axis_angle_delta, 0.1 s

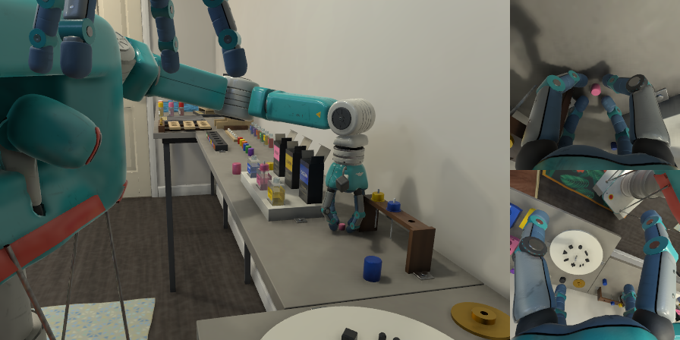R 295 -140 324, 0 0 -100, 0 100 0, 126, tips 0 -73 123, 72 0 123, 0 72 123, -72 0 123. L 488 360 14, -1 0 -100, -81 -59 1, 29, tips 0 21 123, 21 0 123, 0 -21 123, -21 0 123. Base. Camera 424 -423 321, -14 96 -25, 99 15 1

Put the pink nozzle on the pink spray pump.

right position: 0.0 0.0 0.0
left position: 0.0 0.0 0.0; gripper: 2.3; thumb: 0.0 -0.5 0.0; index: -0.4 0.0 0.0; middle: 0.0 0.4 0.0; ring: 0.4 0.0 0.0
base: 0.0 0.0 0.0
